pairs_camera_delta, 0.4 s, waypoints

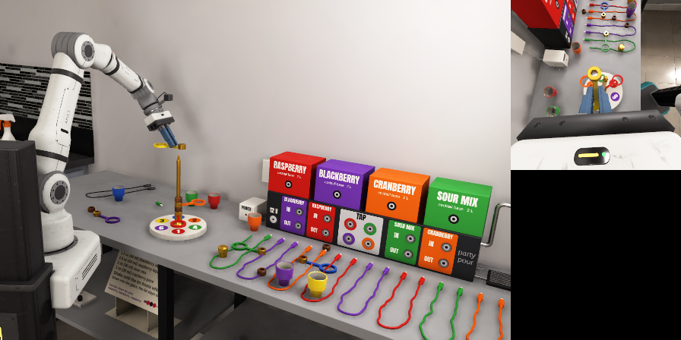R -302 -97 1612, 50 87 2, -36 23 -91, 9. Base. Camera 1518, 5 -97 -26

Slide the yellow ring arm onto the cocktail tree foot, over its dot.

position x=-7 y=+11 z=-20 rotation rx=+2.4 ry=-2.1 rz=+5.1 grip=-9 | base forward=+0 left=+0 turn_left=+0.0
